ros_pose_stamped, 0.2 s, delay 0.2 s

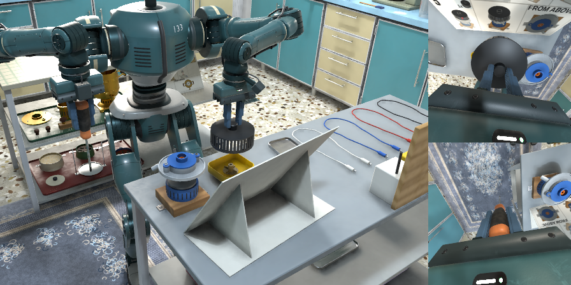R 471 -308 320, 0 0 -100, -22 98 0, 29. L 481 96 248, 0 0 -100, 11 -99 0, 26. Base. Camera 1437 -393 822, -78 35 -51, 40 92 2
right_pose: {position: {x: 0.4712, y: -0.3080, z: 0.3204}, orientation: {x: 0.110, y: -0.994, z: -0.001, w: 0.000}}
right_gripper: {position: 0.0290}
left_pose: {position: {x: 0.4811, y: 0.0960, z: 0.2480}, orientation: {x: 0.998, y: 0.057, z: 0.002, w: 0.001}}
left_gripper: {position: 0.0262}
base: {forward: 0.0000, left: 0.0000, turn_left: 0.000}

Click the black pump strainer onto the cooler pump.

right_pose: {position: {x: 0.4711, y: -0.3080, z: 0.3207}, orientation: {x: 0.110, y: -0.994, z: -0.002, w: 0.000}}
right_gripper: {position: 0.0000}
left_pose: {position: {x: 0.4727, y: -0.0066, z: 0.2572}, orientation: {x: 1.000, y: 0.020, z: 0.003, w: 0.004}}
left_gripper: {position: 0.0002}
base: {forward: -0.0002, left: 0.0001, turn_left: 0.000}
